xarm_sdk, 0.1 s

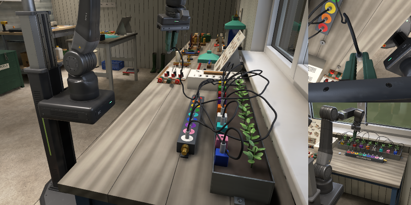R 513 -85 1129, -13 18 -97, -81 -59 0, 11. Base. Camera 678 -957 1278, -24 89 -39, 97 25 -1
arm.set_servo_cartesian([512.7, -85.5, 1128.5, 180.0, 13.1, -54.0])
arm.set_gripper_position(85)
base.move(0.0, 0.0, 0.0)

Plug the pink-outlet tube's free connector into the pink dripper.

arm.set_servo_cartesian([545.2, -127.4, 1159.5, 180.2, 2.8, -56.0])
arm.set_gripper_position(0)
